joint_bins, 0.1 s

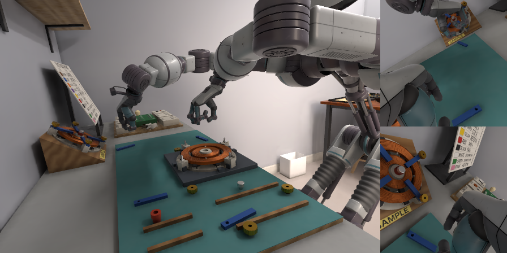R joints 131 38 -106 78 65 -95 111, 899 -330 88, -1 0 -100, 33 -94 0, 11, tips 24 36 133, 26 80 135, 9 54 93. L joints 132 4 -99 112 64 -97 119, 587 -212 90, 0 0 -100, -98 -20 0, 21, tips 24 -29 133, 25 -87 135, 9 -54 93. Torso joints 362. Base. Camera 923 626 313, -30 -92 -25, -94 33 -9

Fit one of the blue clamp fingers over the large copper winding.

128 128 128 128 128 128 128 24 128 128 128 128 128 128 128 128 128 127 127 127 127 127 128 128 41 128 126 128 128 130 128 128 128 128 128 128 128 128
